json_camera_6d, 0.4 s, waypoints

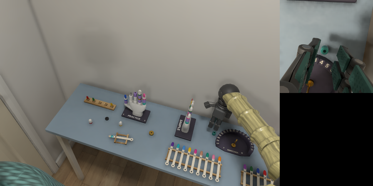R 390 158 1148, -1 68 74, 57 -60 56, 32. Base. Camera 1824, 0 -68 -74
{"arm": {"position": [0.390, 0.158, 1.148], "rotation": [-0.823, -0.424, 0.377, 0.567, -0.601, 0.563], "gripper": 0.032}, "base": [0.000, 0.000, 0.000]}

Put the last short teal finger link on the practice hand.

{"arm": {"position": [0.391, 0.181, 1.173], "rotation": [-0.824, -0.423, 0.378, 0.567, -0.605, 0.559], "gripper": 0.032}, "base": [0.000, 0.000, 0.000]}
